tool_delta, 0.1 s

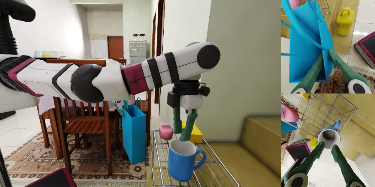R 120 205 332, 0 100 0, 26 0 -97, 22. L -101 324 728, 32 80 -50, -89 8 -44, 2. Camera 663, 0 26 97, 100 -1 0

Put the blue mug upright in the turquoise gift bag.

R502500506500500499500 L500500500500500500498
